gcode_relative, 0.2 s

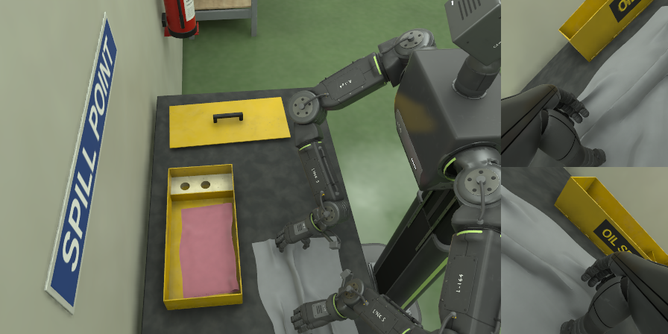R 378 74 27, 1 0 -100, 100 2 1, 58, tips 13 4 105, 18 75 105, 3 75 105, -11 75 102, -23 76 91. L 365 282 28, 3 0 -100, -100 -1 -3, 46, tips 13 -10 104, 18 -69 105, 4 -69 106, -10 -69 102, -23 -71 92. Base. Camera 552 603 1152, -5 -60 -80, -100 7 1

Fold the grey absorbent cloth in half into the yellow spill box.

T1 G91 G1 X0.2 Y-0.1 Z-7.8 A0.0 B0.6 C0.0 S58.4
T2 G91 G1 X-0.4 Y0.0 Z-8.0 A0.0 B0.8 C0.0 S45.9
